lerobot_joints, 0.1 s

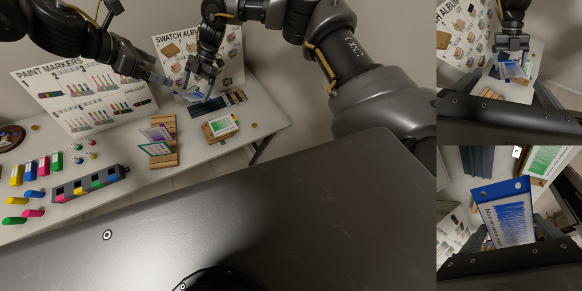R joints 94 17 -101 71 -66 41 27, 555 -61 991, -33 50 -80, -83 -56 -1, 99. L joints 97 32 -80 110 -57 4 99, 538 30 1127, 20 -67 -72, -96 -28 -1, 110. Torso joints 755. Base. Head -18 65. Camera 109 -19 1428, 41 -13 -90, -30 -95 0
{"right_j1.pos": 94.1, "right_j2.pos": 17.0, "right_j3.pos": -101.1, "right_j4.pos": 70.7, "right_j5.pos": -65.9, "right_j6.pos": 41.0, "right_j7.pos": 26.5, "right_grip.pos": 90, "left_j1.pos": 96.6, "left_j2.pos": 32.4, "left_j3.pos": -80.0, "left_j4.pos": 110.3, "left_j5.pos": -56.7, "left_j6.pos": 4.3, "left_j7.pos": 99.3, "left_grip.pos": 100, "t1.pos": 754.8, "forward.pos": 0.0, "left.pos": 0.0, "turn_left.pos": 0.0, "pan.pos": -17.7, "tilt.pos": 64.7}

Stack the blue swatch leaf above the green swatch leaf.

{"right_j1.pos": 98.5, "right_j2.pos": 9.8, "right_j3.pos": -112.9, "right_j4.pos": 66.1, "right_j5.pos": -68.5, "right_j6.pos": 48.5, "right_j7.pos": 8.8, "right_grip.pos": 85, "left_j1.pos": 102.0, "left_j2.pos": 33.2, "left_j3.pos": -79.6, "left_j4.pos": 106.2, "left_j5.pos": -62.1, "left_j6.pos": 19.3, "left_j7.pos": 88.7, "left_grip.pos": 100, "t1.pos": 754.8, "forward.pos": 0.0, "left.pos": 0.0, "turn_left.pos": 0.0, "pan.pos": -17.7, "tilt.pos": 64.7}
